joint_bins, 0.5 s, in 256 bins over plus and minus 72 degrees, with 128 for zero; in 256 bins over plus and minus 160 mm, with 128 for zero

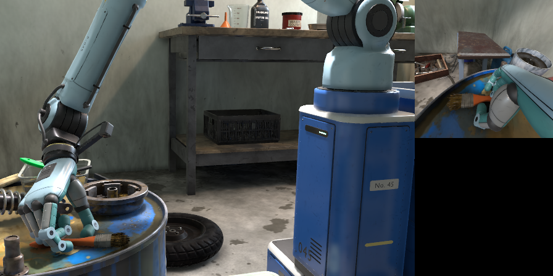R joints -3 57 20 76 -107 -49 73, 917 205 -1, -33 28 -90, 56 83 6, 21, tips 20 29 128, 20 83 129, 7 52 88, -12 48 79, -26 46 71. Camera 908 941 323, -28 -94 -18, -96 28 1

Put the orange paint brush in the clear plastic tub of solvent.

128 128 128 128 128 128 128 30 128 132 128 128 123 128 128 128 128 128 128 128 128 128 128
